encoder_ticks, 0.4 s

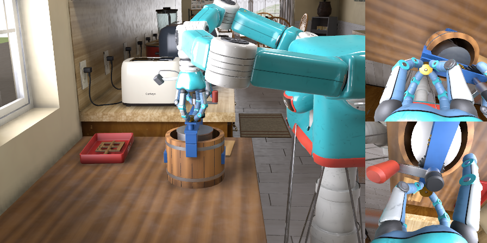R joints 109 49 -89 105 112 -79 111, 417 -113 218, 0 0 -100, 80 -60 0, 19, tips 0 -16 123, 86 0 117, 0 17 122, -86 0 117. L joints 97 35 -70 93 -80 95 46, 436 53 219, 1 0 -100, 84 -55 0, 19, tips 0 17 122, 17 0 122, 0 -16 122, -16 0 122. Torso joints 431. Base. Camera 428 1207 534, 3 -96 -28, -100 -2 -3
3292,2604,1032,3241,3323,1146,3310,19,0,-16,123,86,0,117,0,17,122,-86,0,117,3148,2445,1256,3111,1132,3126,2570,19,0,17,122,17,0,122,0,-16,122,-16,0,122,431,0,0,2048

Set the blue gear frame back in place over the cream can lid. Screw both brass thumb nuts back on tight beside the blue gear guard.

3292,2603,1034,3242,3320,1144,3288,26,0,-21,122,90,0,114,0,20,122,-88,0,115,3149,2443,1255,3106,1135,3127,2592,26,0,20,122,20,0,122,0,-19,122,-18,0,122,431,0,0,2048
